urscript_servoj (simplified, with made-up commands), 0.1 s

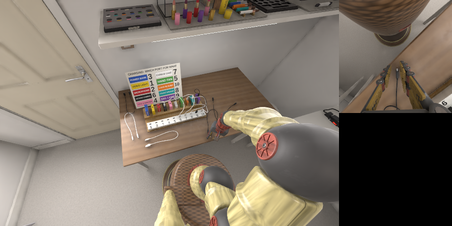R joints 22 -31 63 114 0 34 6, 309 -111 34, -1 0 -100, 45 89 -1, 27. Torso joints 126. Base. Camera 41 191 821, 51 0 -86, 1 -100 0
servoj([0.3765, -0.5362, 1.1053, 1.9944, -0.0076, 0.5873, 0.1007])
rq_move(203)
set_torso([0.126])
set_base([0.000, 0.000, 0.0000])

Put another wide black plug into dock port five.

servoj([0.3782, -0.5291, 1.1234, 1.9936, -0.0032, 0.5560, 0.1041])
set_base([0.000, 0.000, -0.0003])
